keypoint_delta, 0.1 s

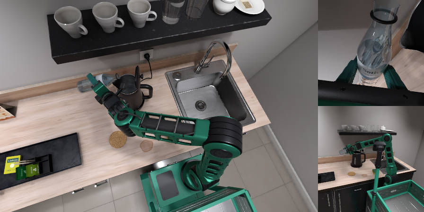R -251 741 421, -56 41 72, 41 89 -19, 60. Camera 970, 9 92 37, 100 -10 0

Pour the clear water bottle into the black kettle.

R502499502503505500496495499
